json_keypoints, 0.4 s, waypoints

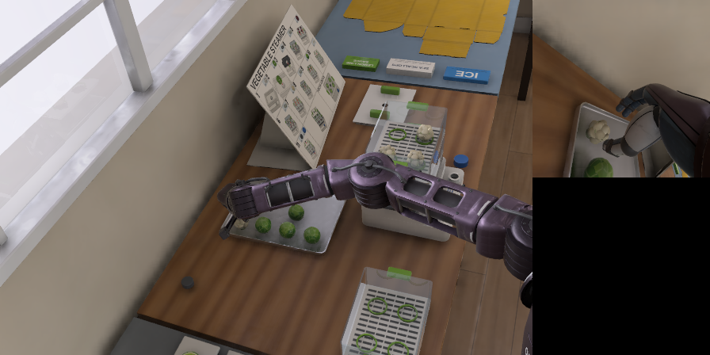R 560 -582 67, -17 -31 -94, 55 -82 17, 45, tips 13 11 104, 20 68 105, 5 68 105, -8 34 56, -18 32 50. Base. Camera 475 402 1057, 0 -74 -67, -99 11 -13
{"arm": {"points": [579.9, -544.3, 179.2, 541.9, -555.0, 61.3, 577.5, -608.1, 72.5], "thumb": [12.9, 10.6, 104.5], "index": [20.1, 68.0, 105.2], "middle": [5.5, 68.2, 105.2], "ring": [-7.9, 33.5, 55.5], "little": [-17.6, 32.5, 49.9]}, "base": [0.0, 0.0, 0.000]}

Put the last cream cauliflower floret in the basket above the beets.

{"arm": {"points": [578.4, -547.5, 142.9, 541.0, -557.2, 24.7, 574.9, -611.7, 36.5], "thumb": [12.9, 10.7, 104.5], "index": [20.1, 67.9, 105.2], "middle": [5.4, 68.8, 105.2], "ring": [-8.0, 33.5, 55.6], "little": [-17.4, 32.5, 49.8]}, "base": [0.0, 0.1, 0.000]}
